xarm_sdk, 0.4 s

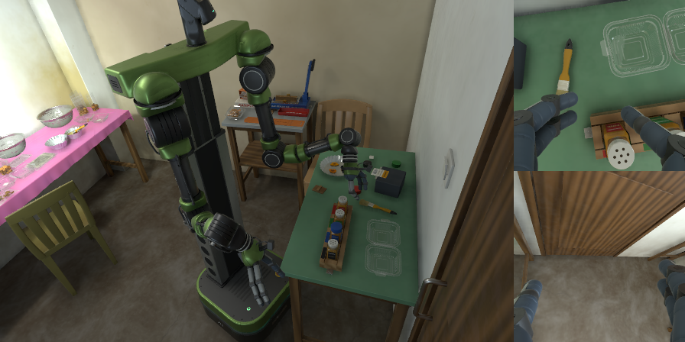R 524 -299 241, 69 -13 -72, 27 -87 41, 126, tips 0 -75 146, 12 74 147, -12 74 147. L 502 310 144, 35 7 -93, 11 -99 -3, 48, tips 0 33 145, 12 -32 147, -12 -32 147. Base. Camera 919 -687 1091, -57 56 -61, 76 64 -11
right.set_servo_cartesian([524.5, -299.5, 241.2, 150.2, -34.2, 35.2])
right.set_gripper_position(850)
right.move_thumb(0.0, -74.8, 145.6)
right.move_index(11.5, 73.7, 146.7)
right.move_middle(-11.5, 73.7, 146.7)
left.set_servo_cartesian([502.5, 309.9, 144.5, -178.0, -20.7, 5.9])
left.set_gripper_position(324)
left.move_thumb(0.0, 33.0, 145.1)
left.move_index(11.5, -32.2, 146.8)
left.move_middle(-11.5, -32.3, 146.8)
base.move(0.0, 0.0, 0.0)

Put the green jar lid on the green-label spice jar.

right.set_servo_cartesian([524.5, -299.4, 241.2, 150.1, -34.2, 35.2])
right.move_index(11.5, 73.6, 146.8)
right.move_middle(-11.5, 73.6, 146.8)
left.set_servo_cartesian([502.5, 424.1, 136.2, -178.4, -19.8, 26.7])
left.set_gripper_position(326)
left.move_thumb(0.0, 32.6, 145.1)
left.move_index(11.5, -32.8, 146.8)
left.move_middle(-11.5, -31.9, 146.9)
base.move(-0.1, 0.0, 0.0)
